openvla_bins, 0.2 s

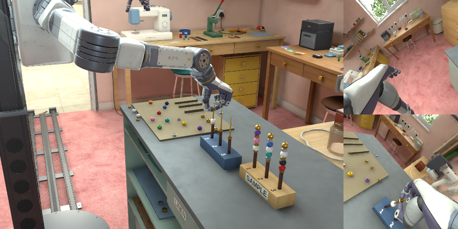R 141 -8 1247, 0 93 37, 79 -23 57, 2, tips 18 34 106, 19 58 107, 6 45 65, -10 42 58, -22 41 52. L -164 -511 1834, 0 93 37, -79 22 -57, 96, tips 15 12 123, 21 -106 124, 4 -106 125, -13 -107 122, -28 -104 102. Base. Camera 591, 0 -93 -37

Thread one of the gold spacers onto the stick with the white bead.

128 131 129 128 128 128 0 128 128 128 128 128 128 128 128 128 128 128 128 128 128 128 128 128 128 128 128 128 255 128 128 128 128 128 128 128 128 128 128 128 128 128 128 128 128 128 128
